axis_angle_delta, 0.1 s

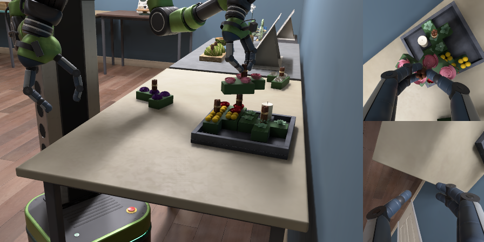R 570 -327 177, 33 20 -92, 34 89 31, 49, tips 0 -33 145, 12 32 147, -12 32 147. L 625 242 188, 28 14 -95, -11 -98 -18, 8, tips 0 13 143, 12 -11 145, -12 -13 145. Base. Camera 1327 -655 435, -69 63 -36, 67 74 3

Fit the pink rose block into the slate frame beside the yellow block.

right position: 0.0 0.0 0.0; rotation: 0.95 -0.18 0.27 0.1; gripper: 4.9; thumb: 0.0 -0.1 0.0; index: 0.0 0.0 0.0; middle: 0.0 0.1 0.0
left position: 3.1 -7.1 0.0; rotation: -0.02 0.01 -1.00 13.8; gripper: 0.0; thumb: 0.0 -2.4 -1.3; index: 0.0 1.9 -0.9; middle: 0.0 2.3 -1.1
base: 0.0 0.0 0.0
